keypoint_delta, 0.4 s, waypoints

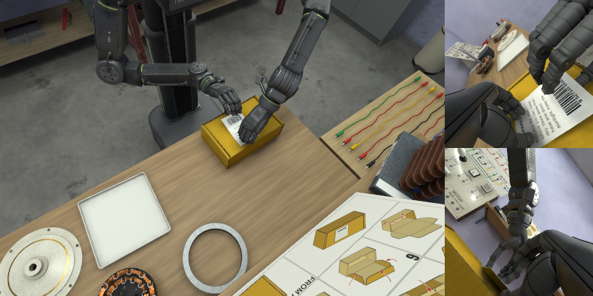R 82 668 498, 44 49 -75, 40 -86 -32, 41, tips 12 8 104, 17 62 105, 3 62 106, -10 63 102, -23 64 92. L 127 688 431, 3 100 -4, 74 1 67, 27, tips 13 -20 104, 18 -60 105, 3 -60 105, -10 -60 102, -23 -62 92. Base. Camera 778, 5 88 48, 100 -6 0

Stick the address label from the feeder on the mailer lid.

R500496499502497499499505502t500504501i500500500m500500500r500500500l501501500 L501506500507500507493500495t498507501i500495501m500500500r500500500l500499500 B500500500
